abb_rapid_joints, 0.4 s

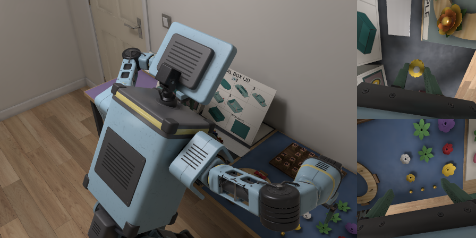R joints 58 118 -41 117 109 -72 -173, 319 -544 940, -1 1 -100, 0 -100 -1, 110. L joints 132 51 -97 126 -82 88 -22, 409 203 935, 0 0 -100, -99 12 0, 34. Torso joints 374. Base. Camera -483 -777 1917, 51 60 -62, 75 -66 -3
T_ROB_R: MoveAbsJ [58.0,117.6,-40.9,116.7,108.6,-71.9,-172.6], vmax, fine, tool0;
T_ROB_R: g_MoveTo 110.0;
T_ROB_L: MoveAbsJ [131.6,50.9,-96.5,126.3,-82.4,87.8,-21.9], vmax, fine, tool0;
T_ROB_L: g_MoveTo 34.5;
Set_torso [373.8];
Set_base [0.0,0.0,0.0];

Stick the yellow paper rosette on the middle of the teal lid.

T_ROB_R: MoveAbsJ [57.9,117.5,-40.9,116.7,108.5,-71.9,-172.5], vmax, fine, tool0;
T_ROB_L: MoveAbsJ [132.8,71.3,-97.1,133.9,-83.2,91.1,-18.4], vmax, fine, tool0;
T_ROB_L: g_MoveTo 34.0;
Set_base [-0.1,0.2,0.0];
